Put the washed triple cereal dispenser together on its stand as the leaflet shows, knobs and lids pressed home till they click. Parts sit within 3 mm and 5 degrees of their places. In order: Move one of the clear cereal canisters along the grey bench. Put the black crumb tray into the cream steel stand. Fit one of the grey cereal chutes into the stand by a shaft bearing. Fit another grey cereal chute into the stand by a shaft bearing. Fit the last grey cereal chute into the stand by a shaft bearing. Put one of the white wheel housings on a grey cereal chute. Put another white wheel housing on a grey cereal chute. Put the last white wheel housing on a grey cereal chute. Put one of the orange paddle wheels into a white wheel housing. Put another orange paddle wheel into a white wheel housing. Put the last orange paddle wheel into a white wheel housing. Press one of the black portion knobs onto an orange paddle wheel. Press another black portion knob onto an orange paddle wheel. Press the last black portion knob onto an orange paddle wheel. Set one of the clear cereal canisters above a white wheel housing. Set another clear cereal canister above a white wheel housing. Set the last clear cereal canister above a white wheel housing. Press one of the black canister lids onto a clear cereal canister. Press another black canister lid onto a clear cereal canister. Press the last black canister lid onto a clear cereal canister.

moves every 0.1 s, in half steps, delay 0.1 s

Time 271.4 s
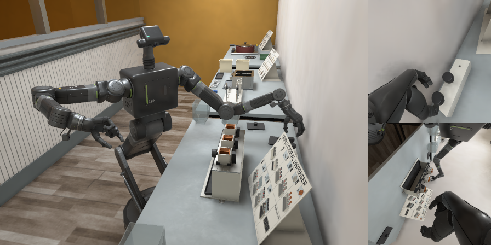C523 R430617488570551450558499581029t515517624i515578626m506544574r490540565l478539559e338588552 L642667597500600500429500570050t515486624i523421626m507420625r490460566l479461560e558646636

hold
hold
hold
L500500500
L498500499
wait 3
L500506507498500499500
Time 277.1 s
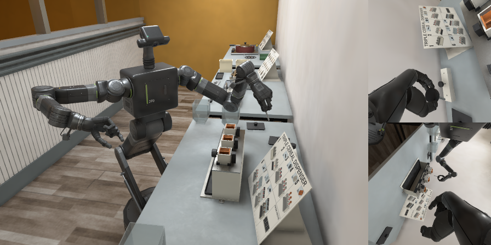C523 R430616488570551450558499581029t515517624i515578626m506544574r490540565l478539559e338588552 L595624590541587529466485593028t515477624i525434626m507433625r490457556l478458551e570633651

L398484490523528485500e542402531
L396490490523528482500e533398512
L396496490523528482500e524396491
L396502490523528482500e516396472
L394502489523528485500e504394451
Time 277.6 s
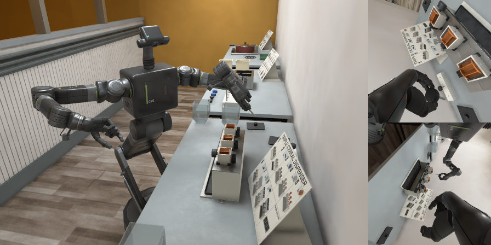C523 R430617488570551450559499581029t515517624i515578626m506544574r490540565l478539559e338588552 L572622588560573533483471594028t515477624i525434626m507433625r490457556l478458551e577613654

L396502490523526485500e493394435
L396502490523526482500e481392421
L397504491523528482500t504471490e466402411
L397502491523528482500e452406403
L400504491523526482500e438412399
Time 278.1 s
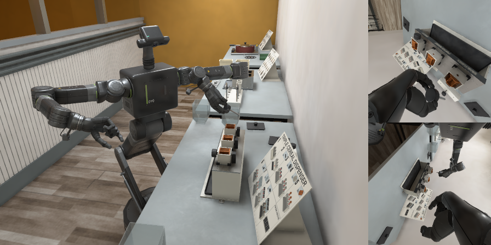C523 R430617488570551450558499581029t515517624i515578626m506544574r490540565l478539559e338588552 L543622584580552529500451587028t516477624i525434626m507433625r490457556l478458551e571583631

L403506490523526482500e419408401
L407512491525528483500e408414410
L414512489523528482500e399422418
L421522489524528481500e397446421
L431528486523526482500e406480426
